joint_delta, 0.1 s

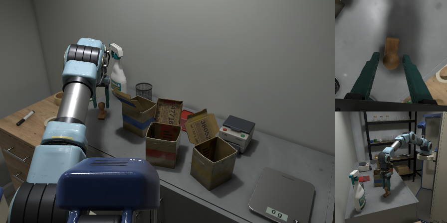R joints 12 64 10 47 -9 70 7, 879 -238 64, 0 0 -100, 21 98 0, 44. Torso joints 685. Camera -226 -242 696, 82 -22 -52, -24 -97 4

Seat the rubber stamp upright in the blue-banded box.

R500503500497500500500500
